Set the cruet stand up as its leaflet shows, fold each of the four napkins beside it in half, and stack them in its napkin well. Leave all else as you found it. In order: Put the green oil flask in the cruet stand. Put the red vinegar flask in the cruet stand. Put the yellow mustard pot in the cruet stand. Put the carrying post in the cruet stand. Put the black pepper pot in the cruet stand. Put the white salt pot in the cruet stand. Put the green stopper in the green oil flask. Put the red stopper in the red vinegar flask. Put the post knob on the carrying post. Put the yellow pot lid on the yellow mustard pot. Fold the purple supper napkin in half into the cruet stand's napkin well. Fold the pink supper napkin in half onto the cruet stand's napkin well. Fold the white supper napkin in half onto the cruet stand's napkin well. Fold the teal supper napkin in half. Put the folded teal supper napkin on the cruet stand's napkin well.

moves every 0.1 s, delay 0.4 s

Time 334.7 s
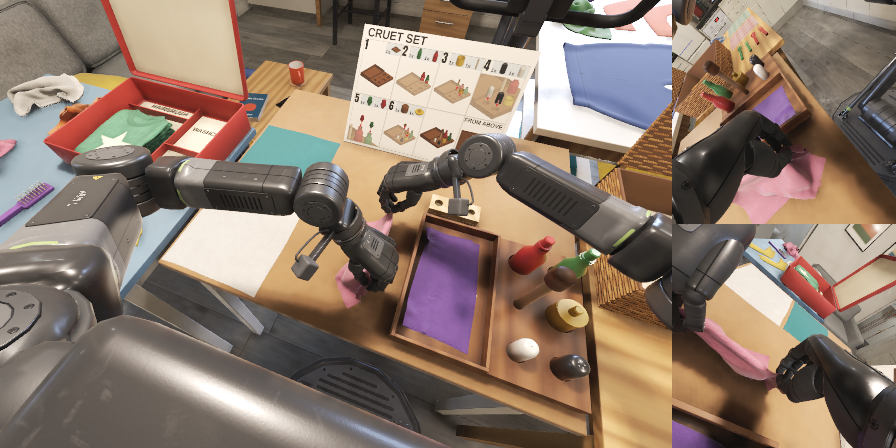C557 R531629347491600504408490537000t515544622i520557625m504553625r488550621l472553609e604576276 L514631305490599503408490537000t516455622i521442626m504446624r487448622l472447610e421581325 E520554

R513502494 L514501494
R511502495 L511500495501500500500
R508501496 L508500495
R504500498 L505499497
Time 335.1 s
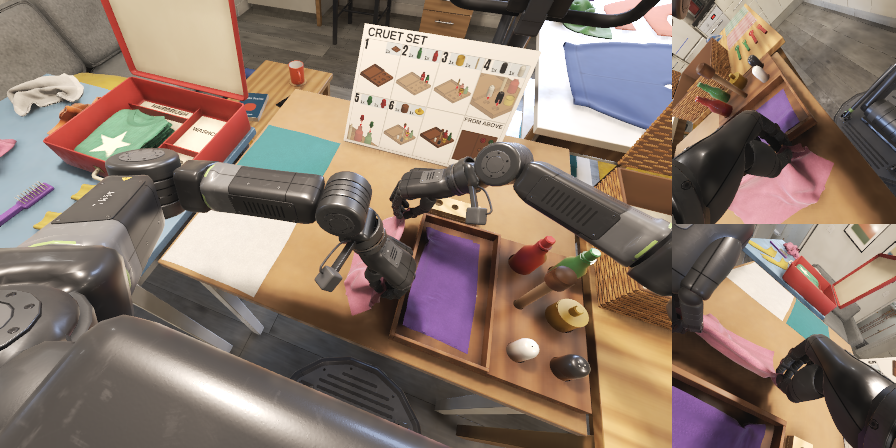C557 R538631344490599504408490537000t515544622i520557625m504553625r488550621l472553609e608577272 L521632302488599504408487537000t516455622i521442626m504446624r487448622l472447610e429584327 E520554

hold
hold
hold
hold
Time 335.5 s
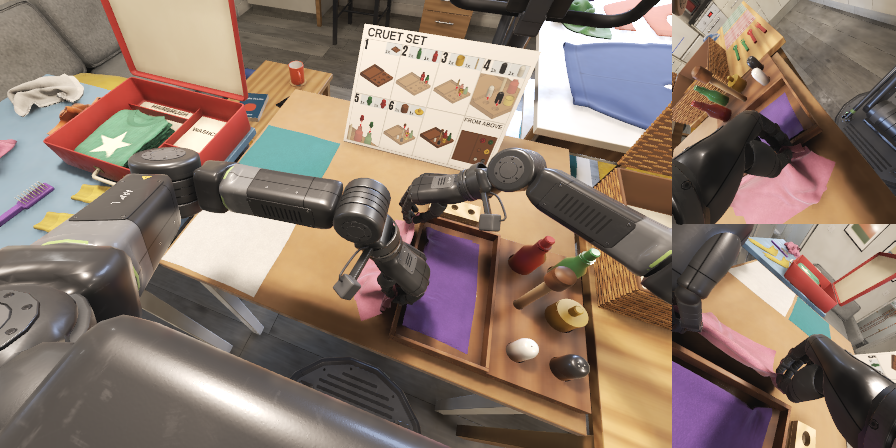C557 R543632342491599504408490537000t515544622i520557625m504553625r488550621l472553609e611577269 L526633300487599505408486537000t516455622i521442626m504446624r487448622l472447610e435585328 E520554

hold
R499499500 L498499499
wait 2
R499498499
L500499500500500501500
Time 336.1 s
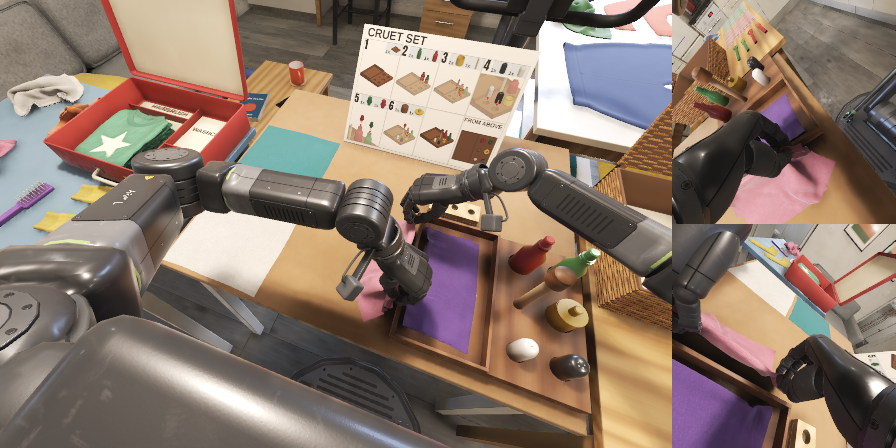C557 R543632342491599503408490537000t515544622i520557625m504553625r488550621l472553609e611577269 L526633300488599505408486537000t516455622i521442626m504446624r487448622l472447610e436585328 E520554

R499498499
R497495501 L497495501500500499500
R493491502500500499500 L492490501499500498500
R488486503 L488485503499500498500
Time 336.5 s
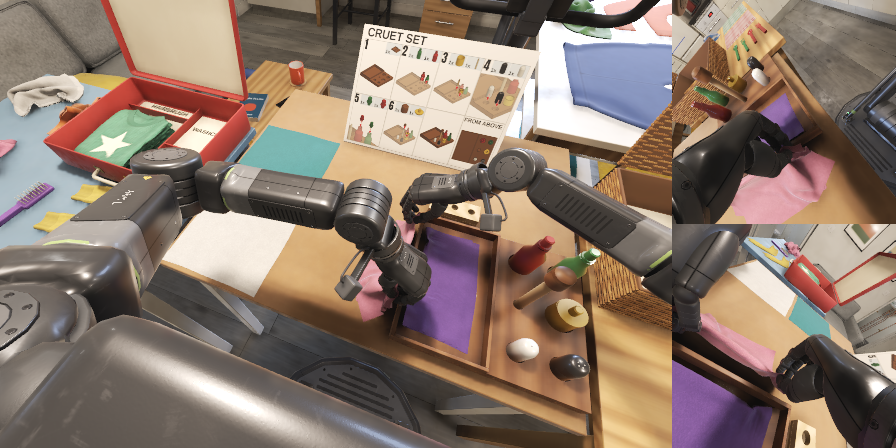C557 R543632342491599503408490537000t515544622i520557625m504553625r488550621l472553609e611577269 L526633300487599505408486537000t516455622i521442626m504446624r487448622l472447610e436585328 E520554

R485483504500500498500 L485482504499500497500
R483479506499500498500 L483479506499500496500
R481478506499500498500 L481477507498500496500
R481478507499500498500e488484517 L480477507498500497500
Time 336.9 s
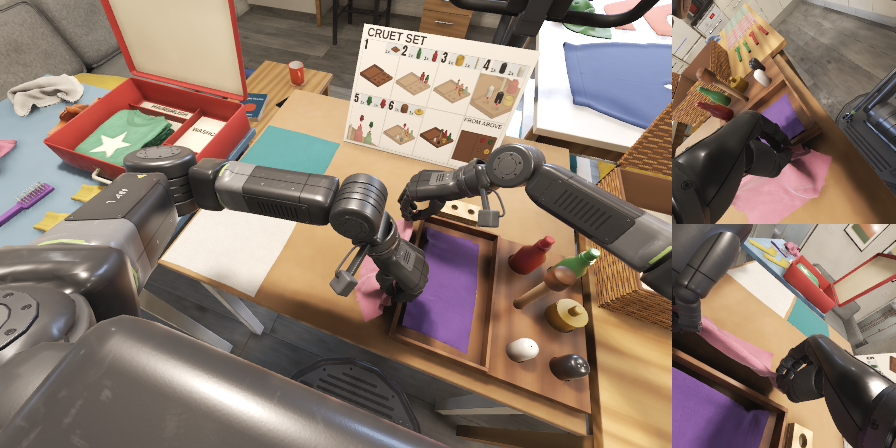C557 R541630343491600503408490537000t515544622i520557625m504553625r488550621l472553609e610576270 L524631301488599504408488537000t516455622i521442626m504446624r487448622l472447610e434584328 E520554

R480479507499500497500 L479478508499500498500
R479479508499500497500 L479479508499500497500
R478481507499500497500 L478480508499500497500
R478482508 L477482508499500497500
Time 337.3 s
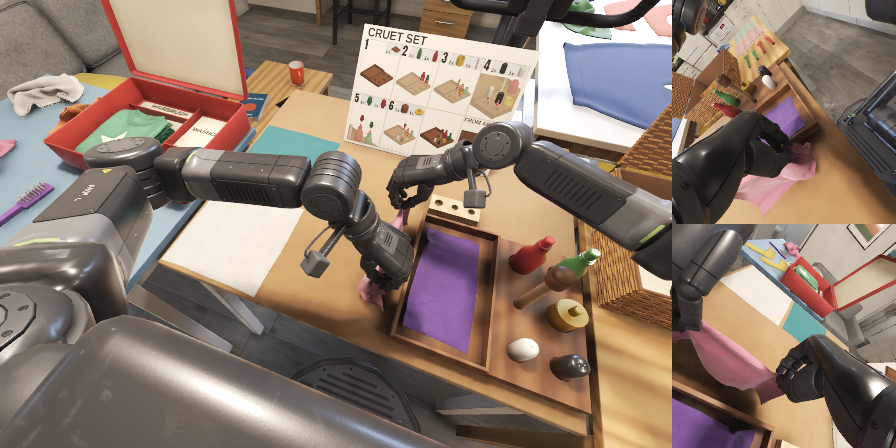C557 R534622346494600502407493537000t515544622i520557625m504553625r488550621l472553609e607572276 L517622304494600502407493537000t516455622i521442626m504446624r487449622l472447610e424579327 E520554

R477484508500500498500 L477485508499500498500
R477488508500500498500 L476489508499500499500
R476492508 L475493509
R475495509 L474496510
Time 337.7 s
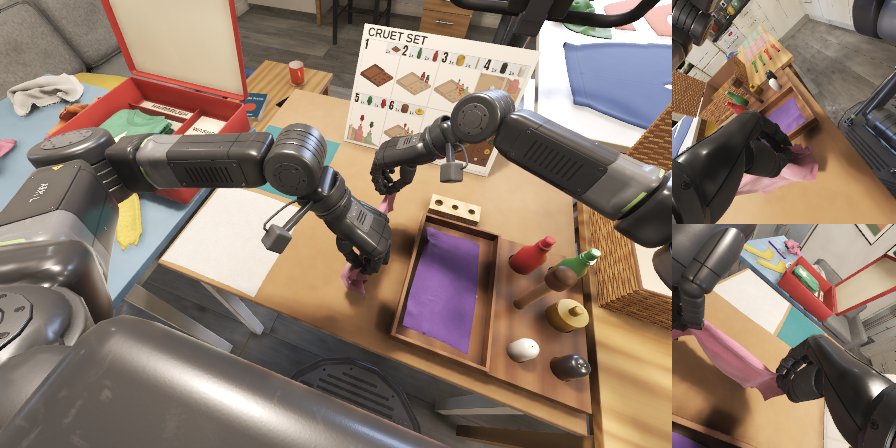C557 R525614349498600501407498537000t515544622i520557625m504553625r488550621l472553609e600566283 L508614307498600501407498537000t516455622i521442626m504446624r487449622l472447610e413574324 E520554

R474497510e475495513 L473498510
R473498510 L472499510
R474499509 L472499510
R473499509 L472499510
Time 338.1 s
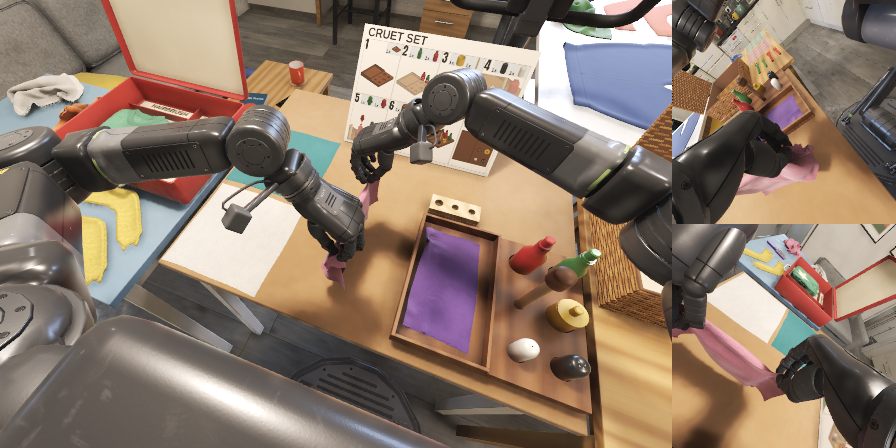C557 R515610353500600500407500537000t515544622i520557625m504553625r488550621l472553609e592563289 L498610311500600500407500537000t516455622i521442626m504446624r487449622l472447610e402569318 E520554

R474499509 L473500509
R475501509 L476504508
R477504508 L479508508
R483509506 L485513506
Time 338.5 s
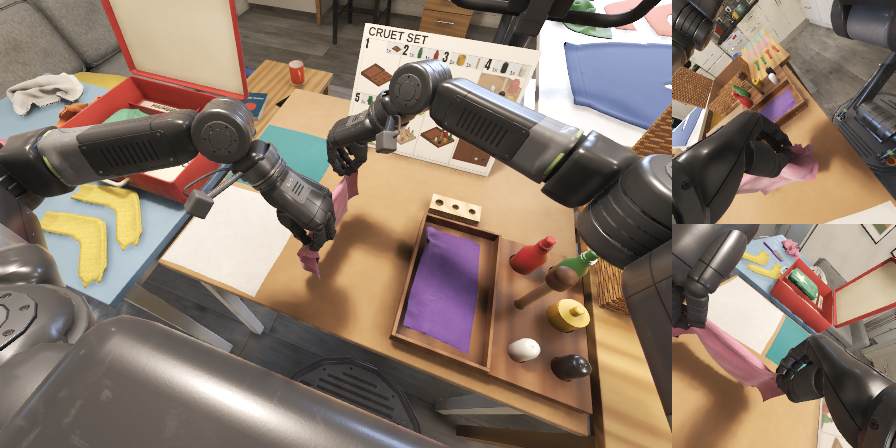C557 R504609357500600500407500537000t515544622i520557625m504553625r488550621l472553609e581561293 L486609316500600500407500537000t516455622i521442626m504446624r487449622l472447610e392564310 E520554

R488513504 L490517503
R493515502 L495517501
R496512501 L497513500
R498506500 L498507500
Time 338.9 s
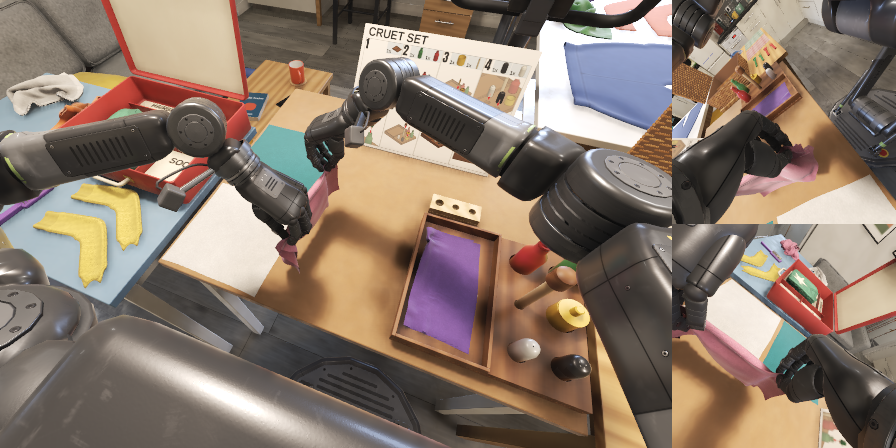C557 R494611362500600500407500537000t515544622i520557625m504553625r488550621l472553609e569562297 L476612320500600500407500537000t516455622i521442626m504446624r487449622l472447610e385561303 E520554

hold
hold
hold
hold
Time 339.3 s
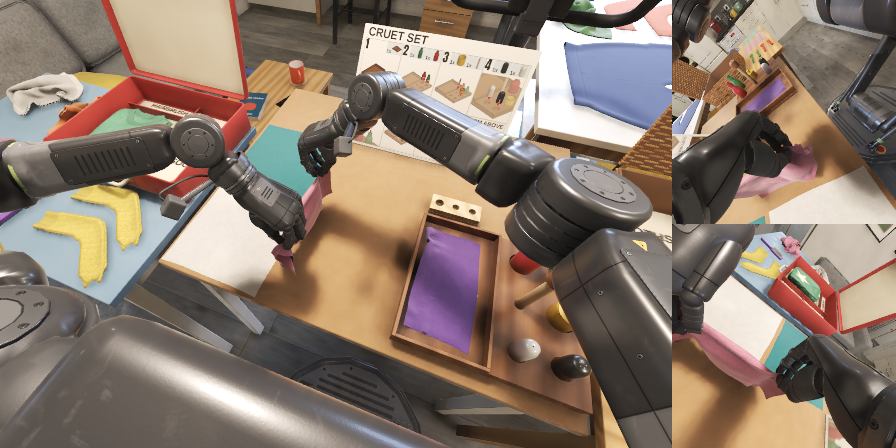C557 R491617363500600500407500537000t515544622i520557625m504553625r488550621l472553609e564565297 L474619321500600500407500537000t516455622i521442626m504446624r487449622l472447610e384561301 E520554

hold
R502499498 L502498498
hold
L502499499
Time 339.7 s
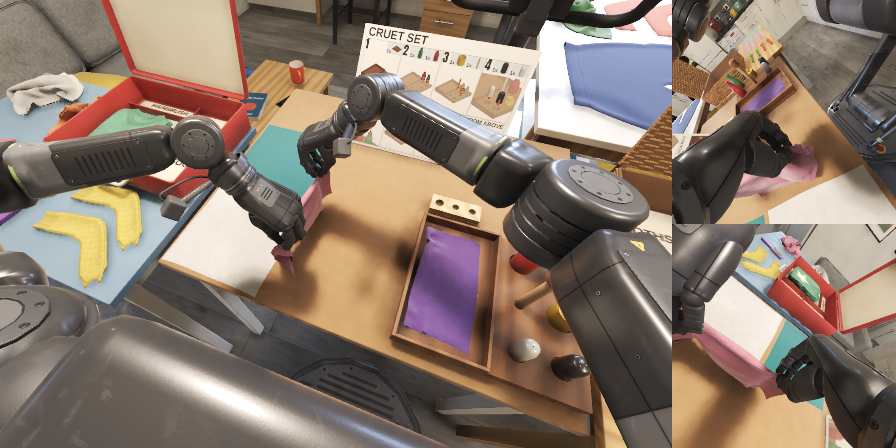C557 R490617363500600500407500537000t515544622i520557625m504553625r488550621l472553609e563565297 L474619321500600500407500537000t516455622i521442626m504446624r487449622l472447610e384562301 E520554

hold
L501499499
hold
R500498499
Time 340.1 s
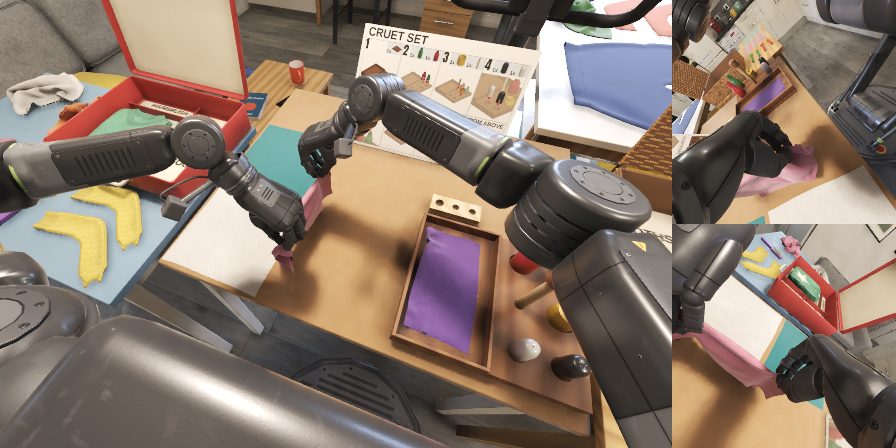C557 R491617363500600500407500537000t515544622i520557625m504553625r488550621l472553609e564565297 L474619321500600500407500537000t516455622i521442626m504446624r487449622l472447610e384562301 E520554

hold
hold
R503502498e501499500 L503502498
R505505497500500501500e504501499 L505505497
R509509496500500502500 L507508496501500502500
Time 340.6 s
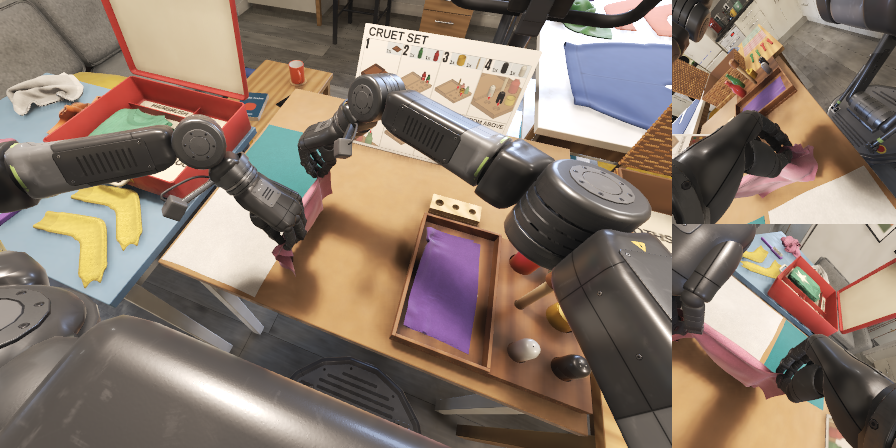C557 R491617363500600500407500537000t515544622i520557625m504553625r488550621l472553609e564565297 L474619321500600500407500537000t516455622i521442626m504446624r487449622l472447610e384562302 E520554

R510511495501500503500 L508509495
R513512494 L511511494501500502500e507505508
R514512493501500502500 L513511494501500502500
R516511493501500503500 L514509493501500502500
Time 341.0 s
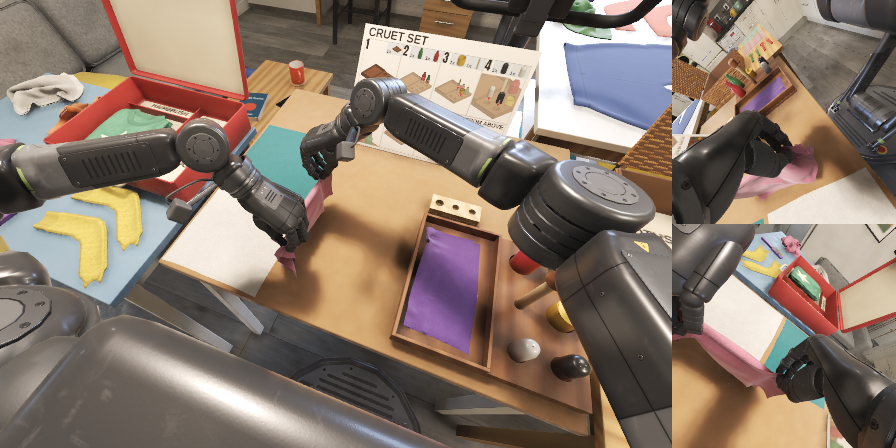C557 R492619363499600500407499537000t515544622i520557625m504553625r488550621l472553609e565565297 L475621321500600500407500537000t516455622i521442626m504446624r487449622l472447610e385563302 E520554

R517511492501500503500 L516508492501500502500
R518510492501500502500 L516508492501500502500
R517509492501500502500 L516508492501500502500
R517510492501500503500 L516508492501500502500
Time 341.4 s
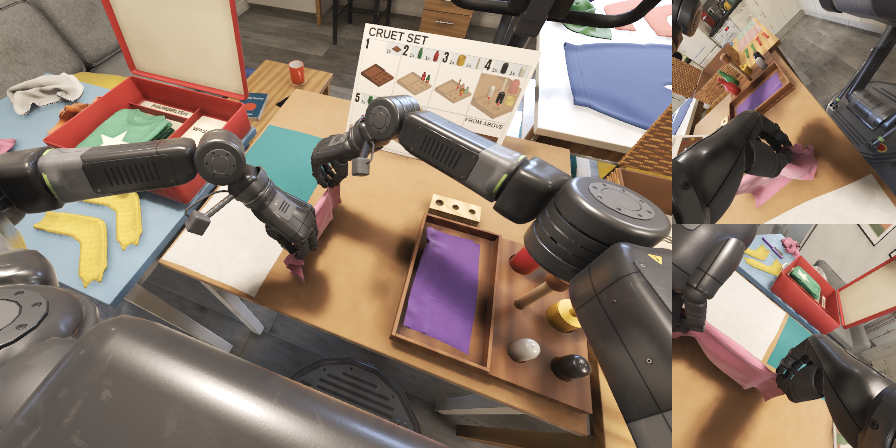C557 R497624361496600502407496537000t515544622i520557625m504553625r488550621l472553609e571570295 L480625319496600501407496537000t516455622i521442626m504446624r487449622l472447610e388565306 E520554

R518510492501500503500 L517507493501500502500
R518511492501500503500e517508490 L517507493501500502500
R518510493501500503500 L516507493501500502500
R517510492501500503500 L516507492501500502500
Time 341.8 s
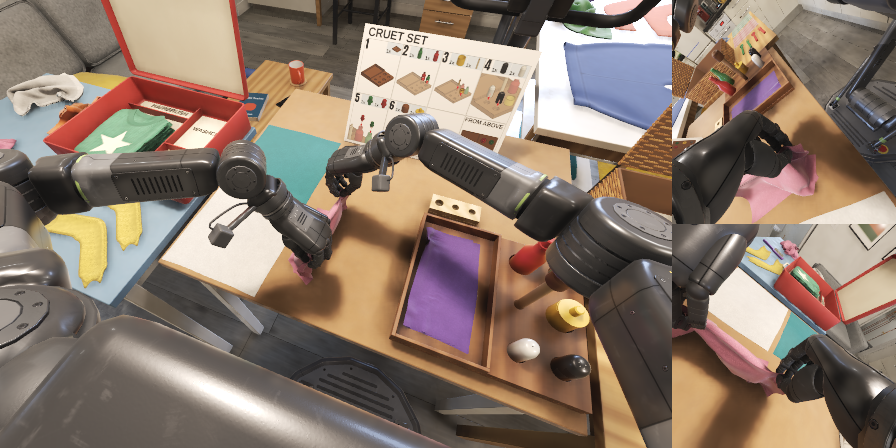C557 R504628358492600503407492537000t515544622i520557625m504553625r488550621l472553609e579574291 L486629316493600503407493537000t516455622i521442626m504446624r487449622l472447610e393570310 E520554

R517510492501500503500 L516507493501500502500
R517511492501500503500 L516507493501500502500
R517511493501500503500 L516508493501500502500
R516511493501500503500 L516508492
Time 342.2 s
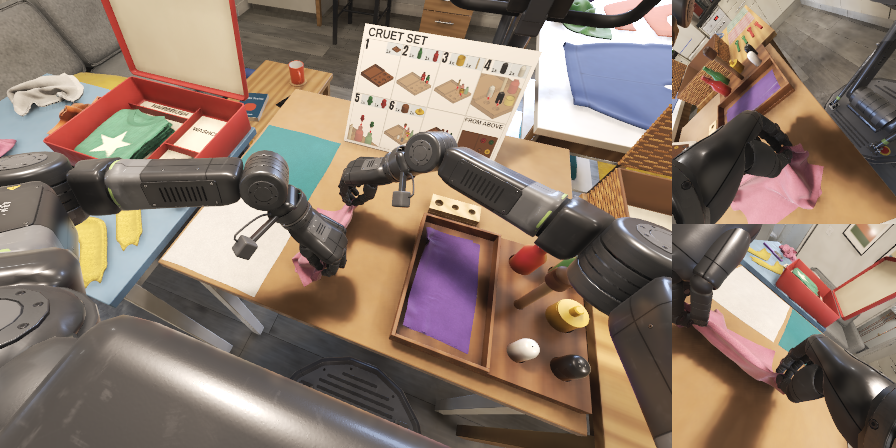C557 R511633355488599505408487537000t515544622i520557625m504553625r488550621l472553609e586578287 L492633314490599504408489537000t516455622i521442626m504446624r487449622l472447610e399574314 E520554

R516511493501500502500 L516507493
R515510493501500502500 L515506493501500500500
R513509494 L513506494
R511508495 L510505495
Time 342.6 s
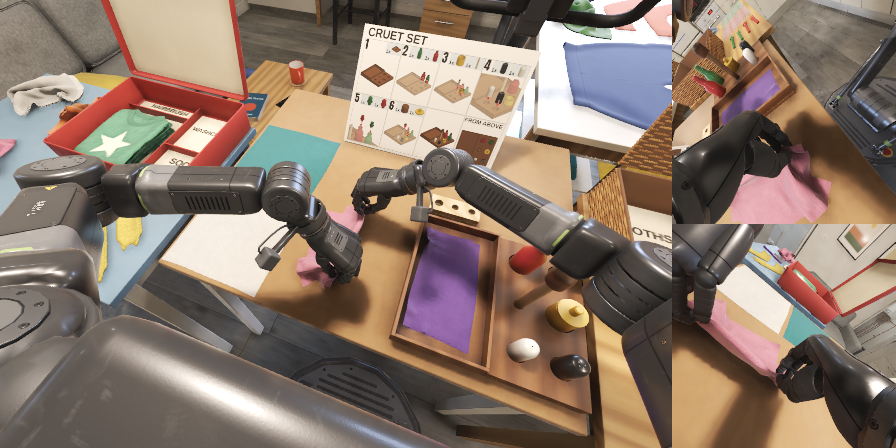C557 R517638352484598506408483536000t515544622i520557625m504553625r488550621l472553609e592583281 L499636311487599504408486537000t516455622i521442626m504446624r487449622l472447610e406579318 E520554

R508505496501500501500 L508503496
R505502497 L505501497
R502500498500500500500
hold
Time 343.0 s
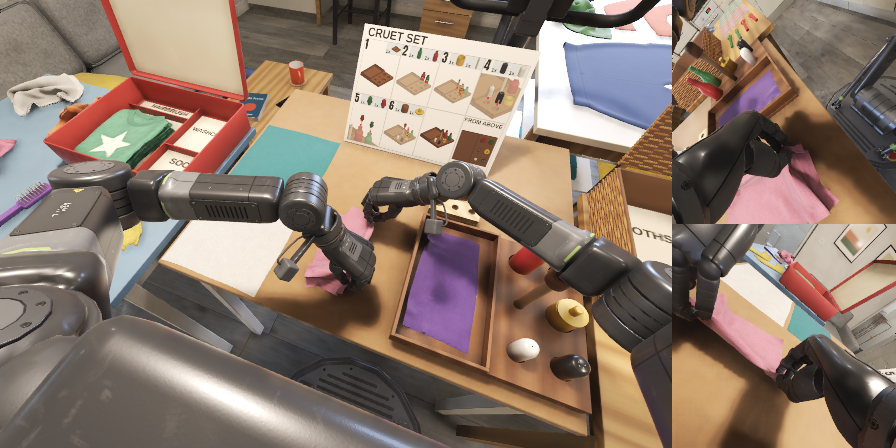C557 R523643350481598507409480536000t515544622i520557625m504553625r488550621l472553609e596587277 L504639309487599505408486537000t516455622i521442626m504446624r487449622l472447610e412583320 E520554

hold
hold
L500499499
L499499499
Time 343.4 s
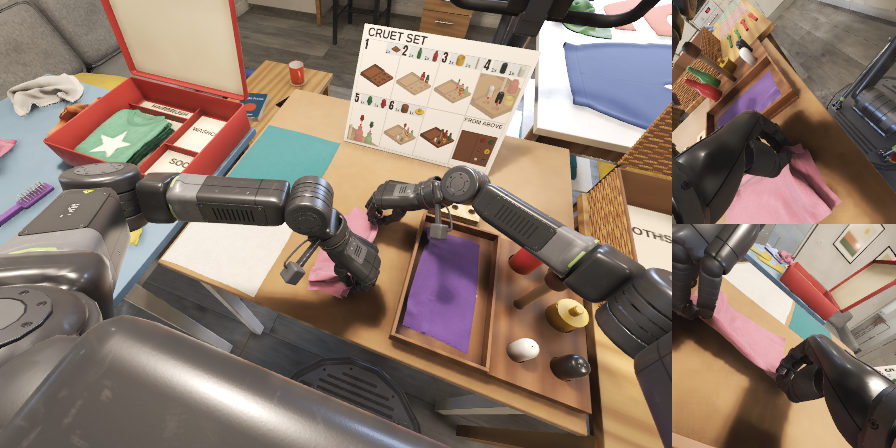C557 R524644349481598508409479536000t515544622i520557625m504553625r488550621l472553609e597588275 L506640308487599505408486537000t516455622i521442626m504446624r487449622l472447610e414585320 E520554

hold
hold
hold
Rt502509496i500492497m500497498r499502501l500501500
Rt501497500i500501499m500505500r499509501l499508501
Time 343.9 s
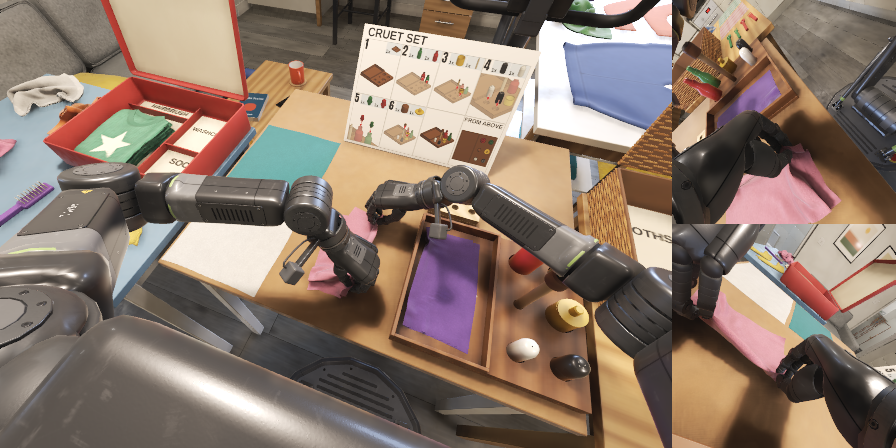C557 R524644349481598507409480536000t515544622i520557625m504553625r488550621l472553609e597588275 L506640308487599505408486537000t516455622i521442626m504446624r487449622l472447610e414585320 E520554

Rt500484502i501510500m500514500r500517501l500515500
Rt500480503i500514501m500516501l500516500
Rt499482502r501509499
Rr500506499l501507500
Rt500497500
hold
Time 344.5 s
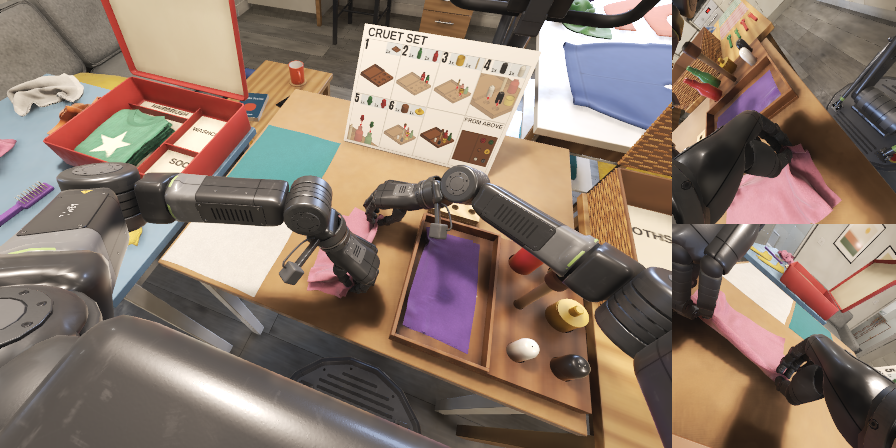C557 R524644349481598507409480536010t516536623i521561625m504562624r487562622l471563610e597588275 L506640308487599505408486537000t516455622i521442626m504446624r487449622l472447610e414584320 E520554

hold
hold
hold
hold
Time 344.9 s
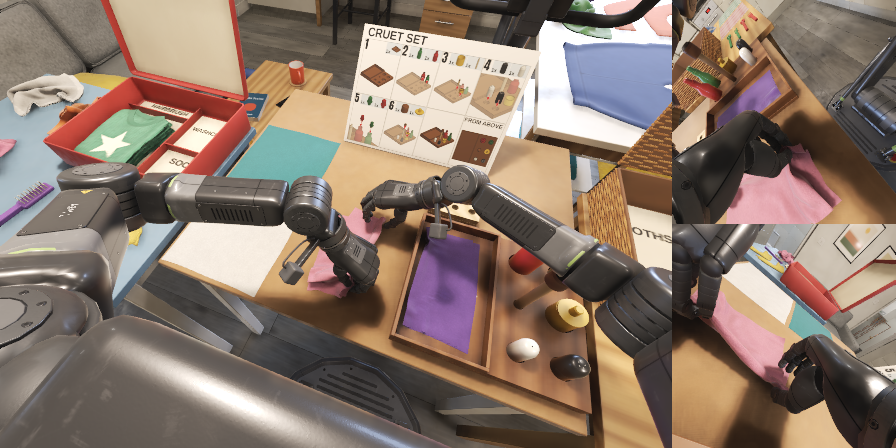C557 R524644349481598507409480536032t515523624i521570626m504570625r488570621l473573610e597588275 L506640308487599505408486537000t516455622i521442626m504446624r487449622l472447610e414584320 E520554

R500499499500500499500
R499498498498500496500
R498498497498500494500e499488509
R498498497498500494500
R499499498499500495500
R499499498499500496500
R499499498498500497500
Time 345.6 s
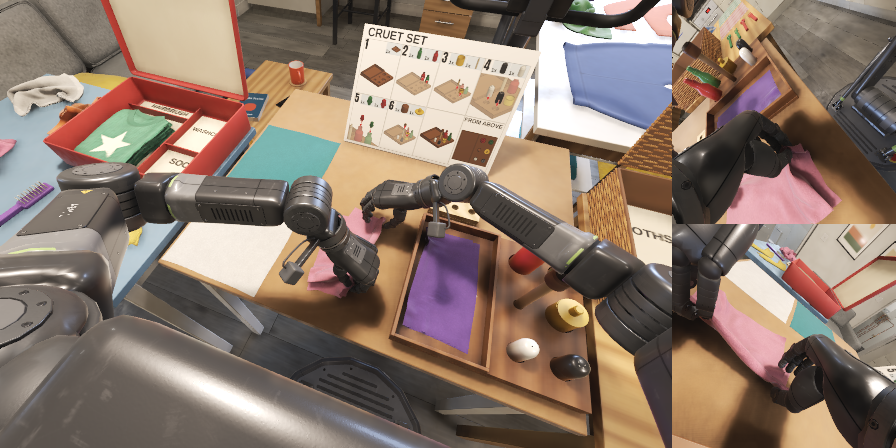C557 R524644349484599506408483537032t515523624i521571626m504570625r487571621l473573610e596587276 L506640308487599505408486537000t516455622i521442626m504446624r487449622l472447610e414585320 E520554

R499499498498500497500
R499499498499500496500
R499499498499500496500
R499500498498500496500
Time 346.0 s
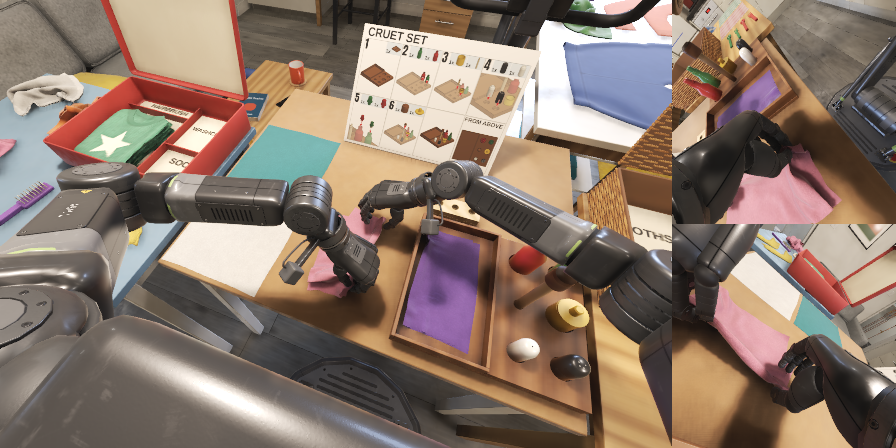C557 R524644348491600504407491537032t515523624i521571626m504570625r487571621l473573610e596583279 L506640308487599505408486537000t516455622i521442626m504446624r487449622l472447610e414584320 E520554

R499500499498500496500
R499500499499500496500
R500500499499500496500
R500500499499500497500
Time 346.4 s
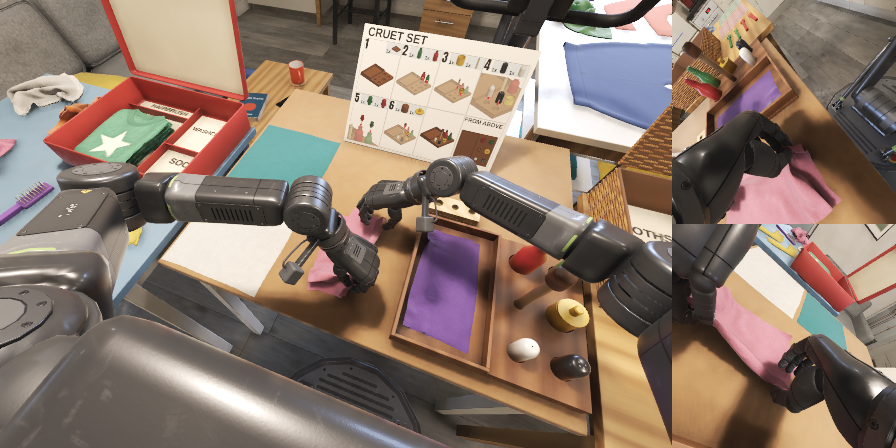C557 R524644348497600501407496537032t515523624i521571626m504570625r487571621l473573610e595581280 L506640308487599505408486537000t516455622i521442626m504446624r487449622l472447610e414584320 E520554

hold
hold
hold
R500500499
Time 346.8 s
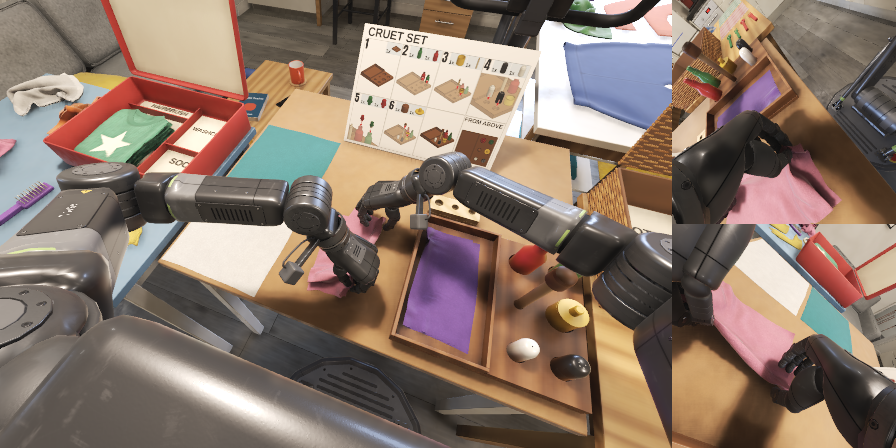C557 R523645348503600499407503537032t515523624i521571626m504570625r487571621l473573610e593580282 L506640308487599505408486537000t516455622i521442626m504446624r487449622l472447610e414584320 E520554

R500502499
R500504499
R501504499
R501503499
R501501499
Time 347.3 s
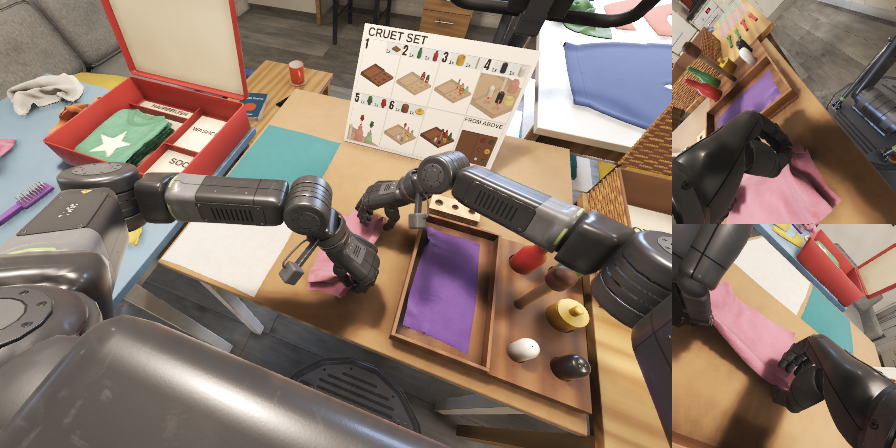C557 R523645348503600499407503537032t515523624i521571626m504570625r487571621l473573610e592580283 L506640308487599505408486537000t516455622i521442626m504446624r487449622l472447610e414584320 E520554

hold
R501500499
hold
R503500498
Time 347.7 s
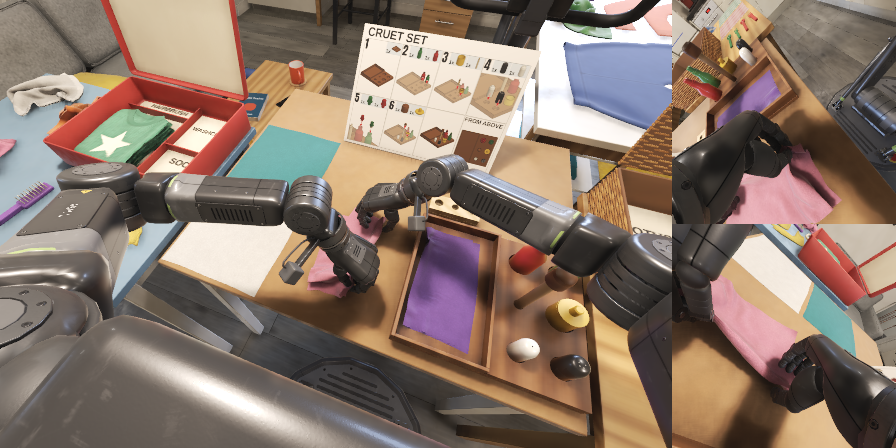C557 R523647348503600499407503537032t515523624i521570626m504570625r487571621l473573610e592581283 L506640308487599505408486537000t516455622i521442626m504446624r487449622l472447610e414584320 E520554

R505500498i501500499m501500500
R506500498
R507500497
R508500497
R508500497
R508500497i499500501
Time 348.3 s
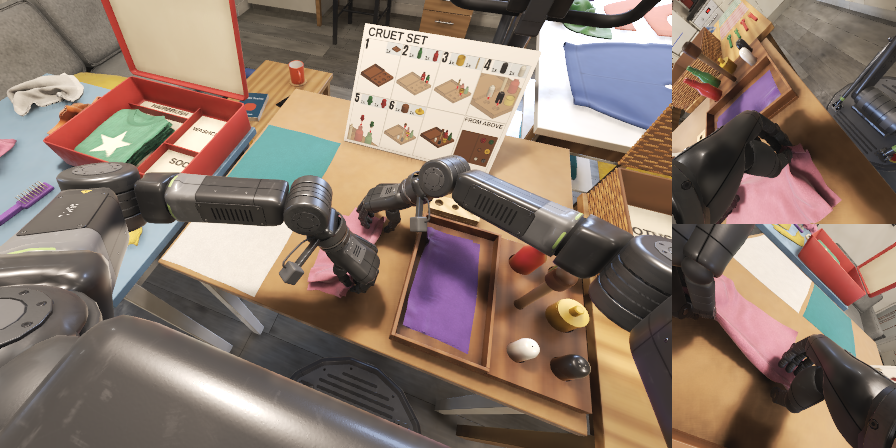C557 R524647348503600499407503537032t515523624i521571625m504571625r487571621l473573610e593581282 L506640308487599505408486537000t516455622i521442626m504446624r487449622l472447610e414584320 E520554

R507500497m499500500
R507500497
R506500498
Rm500499500
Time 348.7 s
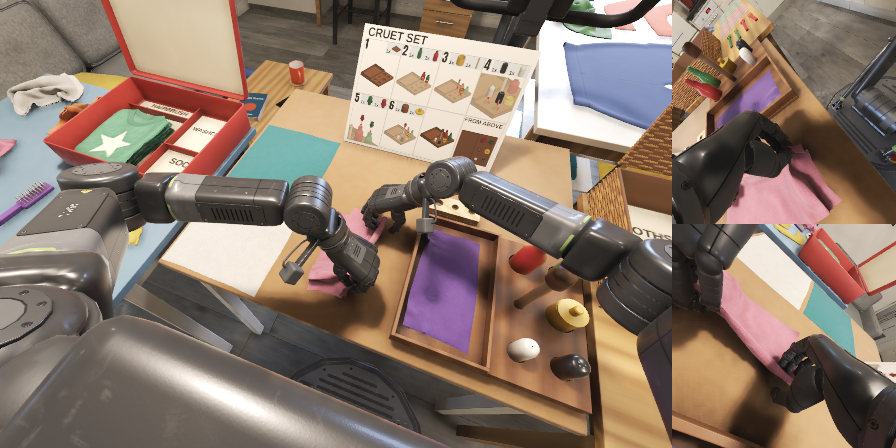C557 R527647347503600499407503537032t515523624i522570625m505571625r487571621l473573610e595581281 L506640308487599505408486537000t516455622i521442626m504446624r487449622l472447610e414584320 E520554

Ri500498499
hold
hold
hold
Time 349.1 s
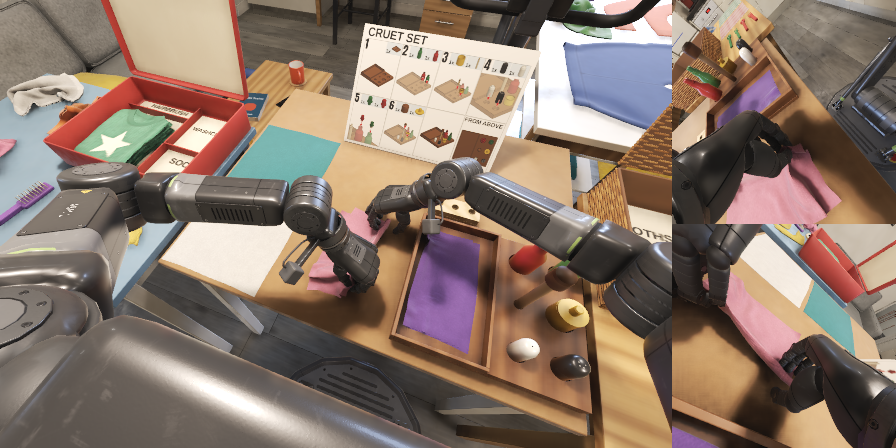C557 R530647347503600499407503537032t515523624i521572626m504571625r487571621l473573610e596581280 L506640308487599505408486537000t516455622i521442626m504446624r487449622l472447610e414584320 E520554

hold
R502500498i500501500
R504500498
R506500498
R506500498
R506500497
R506500497
R506500498
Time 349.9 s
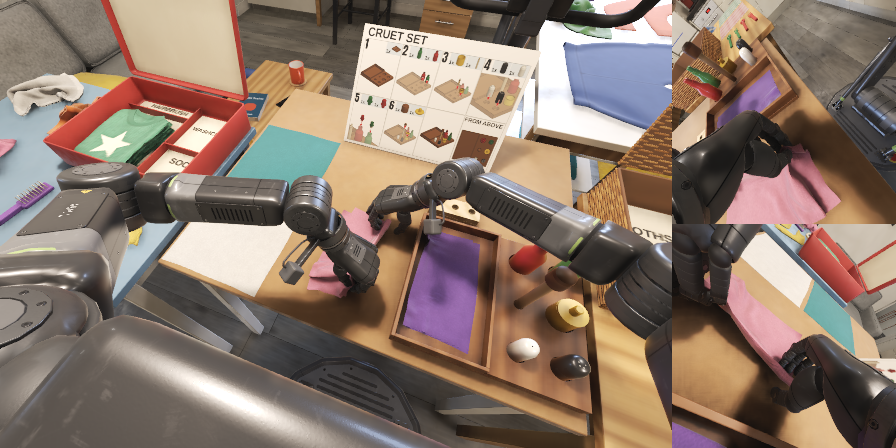C557 R530647346503600499407503537032t515523624i521571625m504570625r487571621l473573610e597581280 L506640308487599505408486537000t516455622i521442626m504446624r487449622l472447610e414584320 E520554

R505500498
R505500498
Ri500499501m500500501
hold
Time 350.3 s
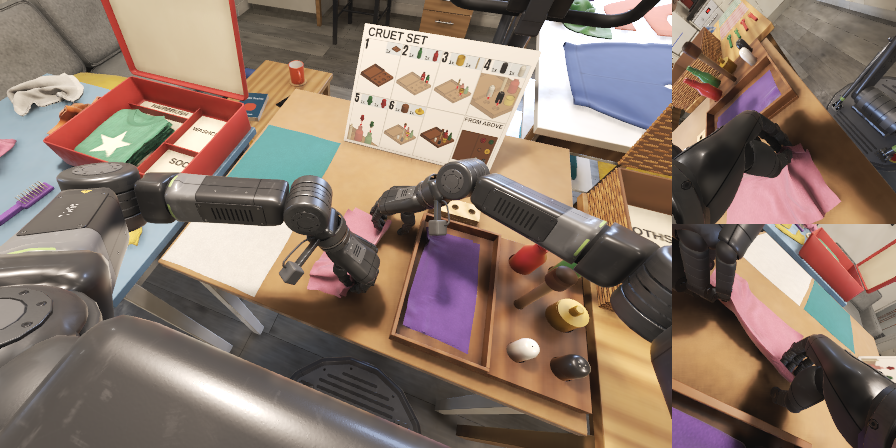C557 R532647346503600499407503537032t515523624i521571625m504570625r487571621l473573610e598581279 L506640308487599505408486537000t516455622i521442626m504446624r487449622l472447610e414584320 E520554

hold
hold
hold
R501498499500500501500i500498499
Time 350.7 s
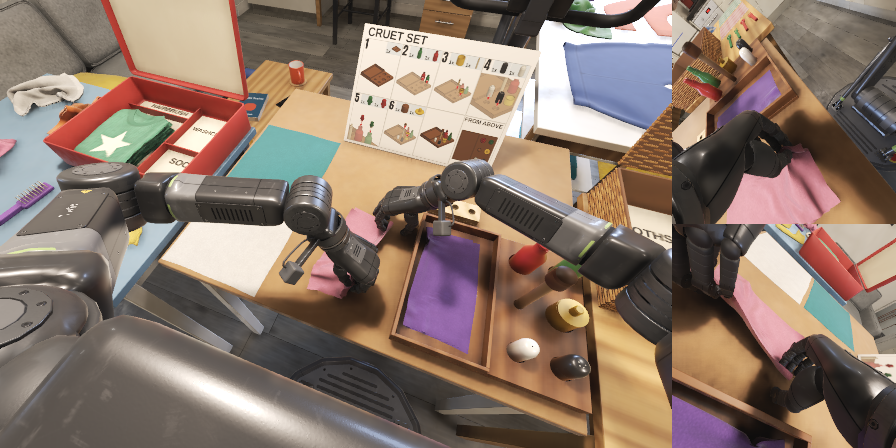C557 R534647346503600499407503537032t515523624i521571625m504570625r487571621l473573610e599581278 L506640308487599505408486537000t516455622i521442626m504446624r487449622l472447610e414584320 E520554

Rt500502500i500496499m500497500r500498500l500498500
R499498499501501501500i500496499m500498499r500493500l500493500
R496498499501502501500t500508499i500495499m500497499
R496498499500503500500t500503500i500497500m500496499r500497500l500498499
R496499500500503500500t500503500i500497500m500495500r500497500l500497499
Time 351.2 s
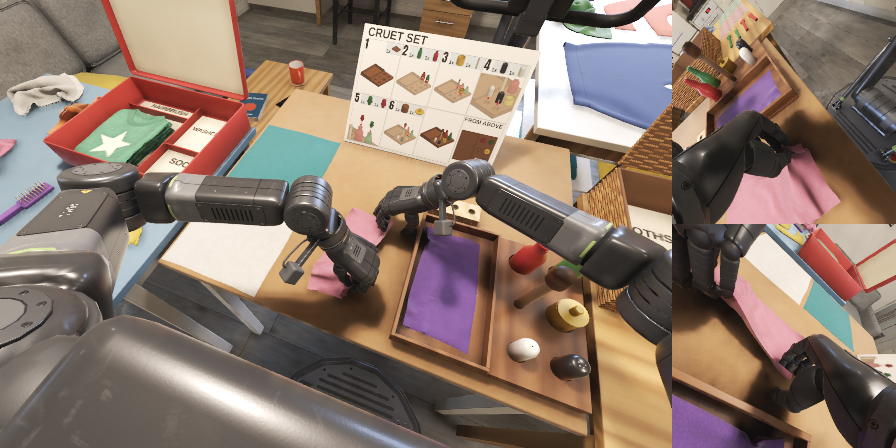C557 R534647346502600499407502537031t515523624i521570626m504570626r487571621l473573610e599581278 L506640308487599505408486537000t516455622i521442626m504446624r487449622l472447610e414584320 E520554

R496499500500503500500t500502501i500498501
R496499500500502500500i500497500m500496500r500496500l500495500
R496499500500502500500t500504500i500496500m500496500r500496500l500496500
R496499500500503500500t500505500i500495500m500496500r500496500l500496500
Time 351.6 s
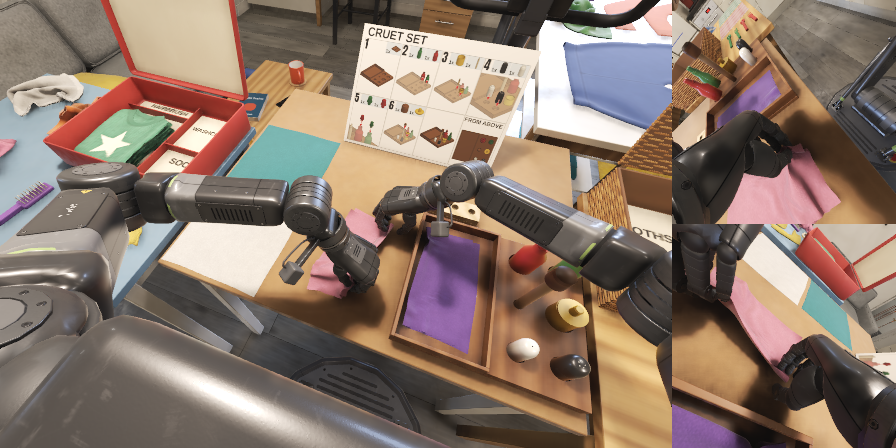C557 R533647346501600499408502540021t515529624i521565625m504566625r487565621l472567609e599581278 L506640308487599505408486537000t516455622i521442626m504446624r487449622l472447610e414584320 E520554

Rt500505500i500496500m500496500r500496500l500496500
Rt500504500i500496500m500496500r500495500l500496500
Rt499505500i500495500m500496500l500496500
Rt499505500m500495500r500495500l500496500
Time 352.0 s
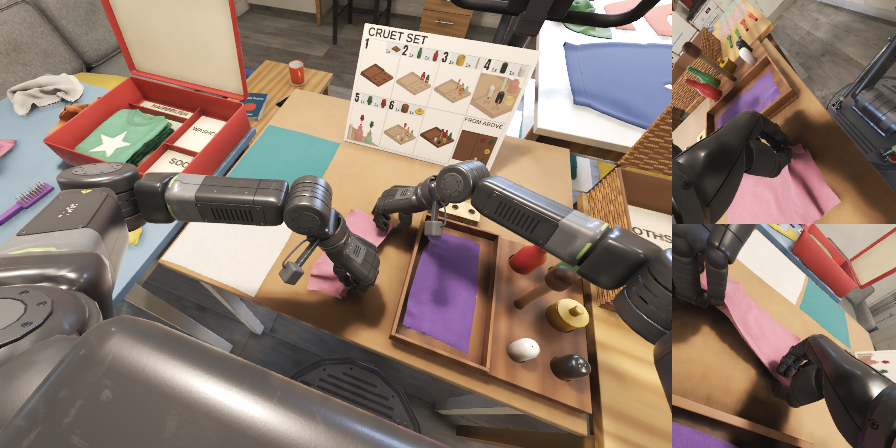C557 R531647346501600499410502543014t515531624i521561625m504561625r487560621l472562609e599581278 L506640308487599505408486537000t516455622i521442626m504446624r487449622l472447610e414584320 E520554

Rt500505500i500495500m500495500r500495500l500496500
Rt500505500i500495500m500495500r500495500l500495500
Rt500506500i500494500m500495500r500495500l501495500
Rt500507500i500493499m500495500r500496500l501495500
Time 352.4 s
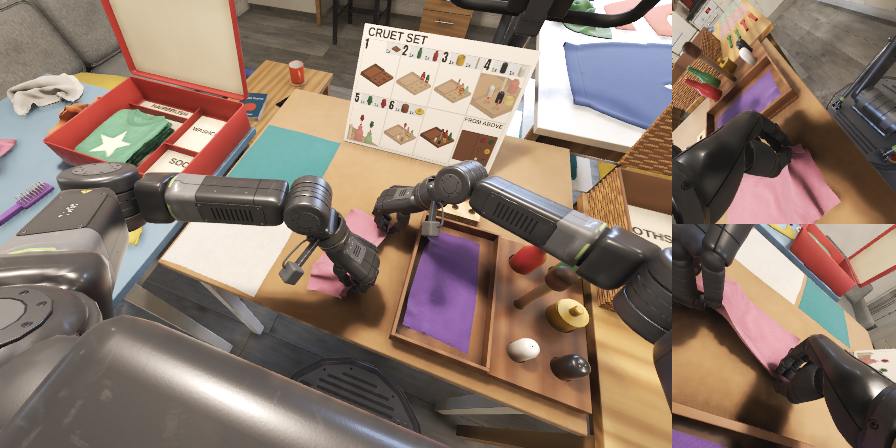C557 R531647346501600499410502544004t515537625i521556625m504556625r487555621l472557609e599581278 L506640308487599505408486537000t516455622i521442626m504446624r487449622l472447610e414584320 E520554

Rt500506498i500495498m500498499
Rt501515495i499491497m500495497
Rt502525491i498486494m501491496
Rt503528490i498484494m501490496
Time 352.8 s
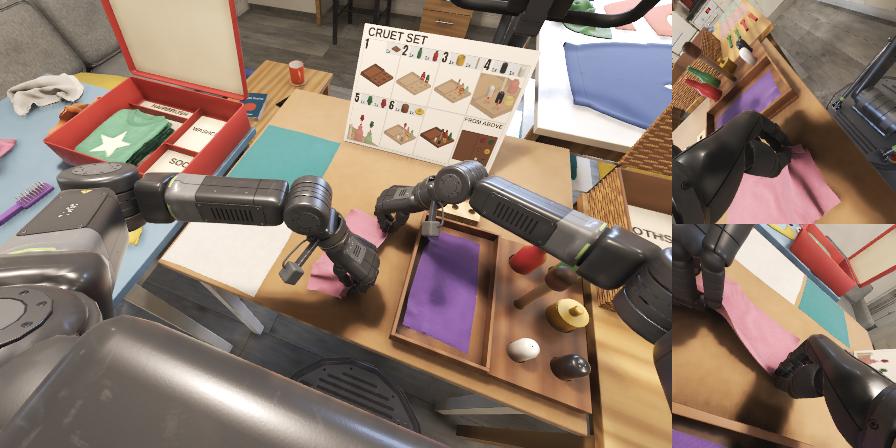C557 R530647346501600499410501544000t515539626i521553626m504552626r487549622l472551609e599581278 L506640308487599505408486537000t516455622i521442626m504446624r487449622l472447610e414584320 E520554

hold
hold
hold
hold
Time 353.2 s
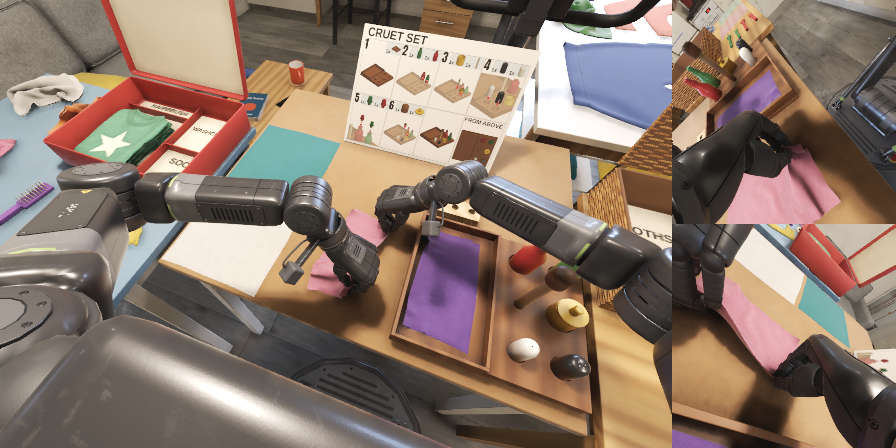C557 R531647346501600499410501544000t514539626i520552626m504551626r487547622l473549609e599581278 L506640308487599505408486537000t516455622i521442626m504446624r487449622l472447610e414584320 E520554

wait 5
L501499499
R501497498500499500500 L502497498
R501494498 L504495497
R502490498501498501500 L507493496
R502487498501498501500 L510493495
R504486498501497501500 L513493495
R506485498501497501500t503527490 L515494494
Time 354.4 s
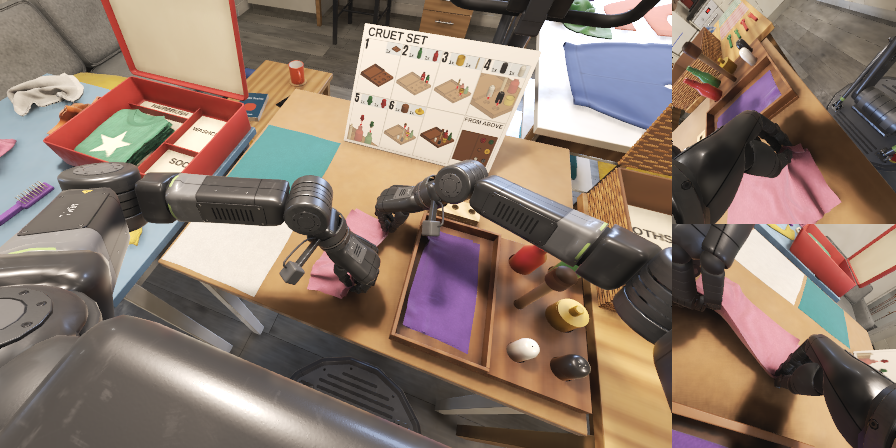C557 R531646346501600499410502544000t514540626i520553626m504551627r487547622l473549609e599581278 L506640308487599505408486537000t516455622i521442626m504446624r487449622l472447610e414585320 E520554

R508486498501498502500 L515495494
R509487497501498503500 L515495494
R511489496501498503500 L515494494
R512489496501498503500 L515494494
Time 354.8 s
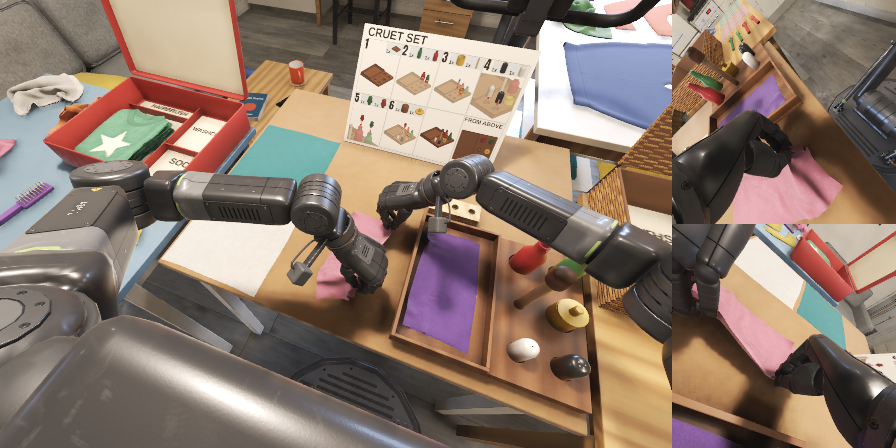C557 R531642346500600500409500541000t514540626i520553626m504551627r487547622l473549609e600580278 L510638307487599505408486537000t516455622i521442626m504446624r487449622l472447610e418585322 E520554

R512491496501499503500 L515495494
R512492496501499502500 L515495493
R513494495e509495494 L515496493
R513494495 L515496494
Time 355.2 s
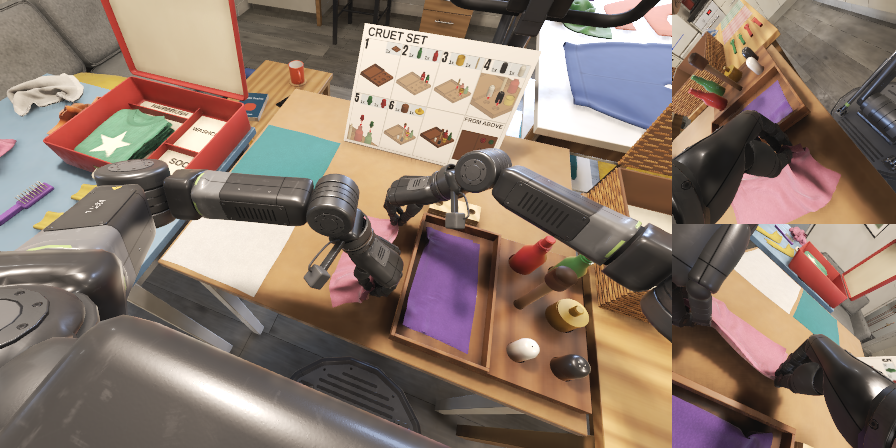C557 R535637345497600502408496538000t515541626i520553626m504551627r487547622l473549609e604579275 L516636305487599505408486537000t516455622i521442626m504446624r487449622l472447610e425587324 E520554

R514495495499500499500 L515497494
R514497494 L515497494
R514498494 L515497493
R514498493500500499500 L515497493
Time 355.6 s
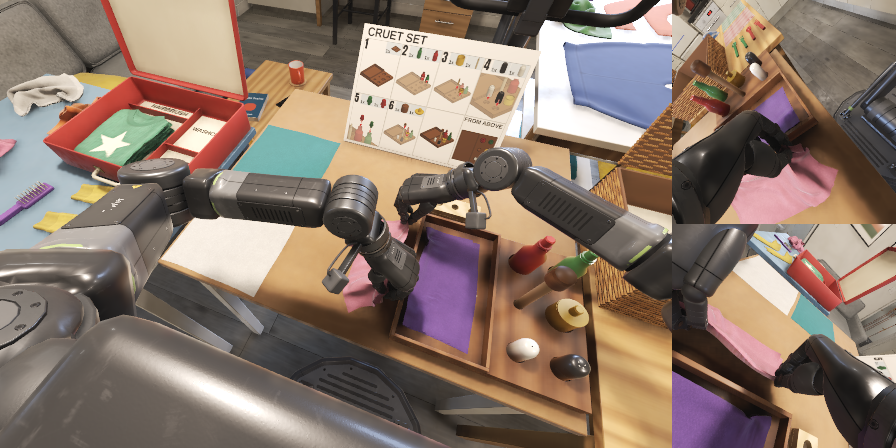C557 R540634343494600503407493536000t515541626i520553626m504550627r487547622l473549609e608578272 L522634302487599505408486537000t516455622i521442626m504446624r487449622l472447610e431588325 E520554

R513497494 L515497493
R513497494500500499500 L514497494
R512497494 L513497494
R512497495499500499500 L512497494
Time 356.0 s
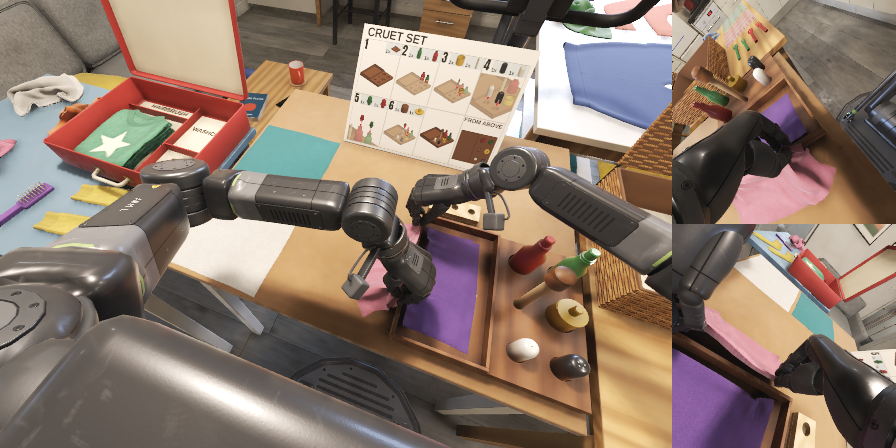C557 R546633342495600502407494536000t515541626i520553626m504550627r487547622l473549609e611576269 L529633300487599505408486537000t516455622i521442626m504446624r487449622l472447610e439589326 E520554

R509498496 L510498495
R506498497 L507498497
R503499498
L500499499
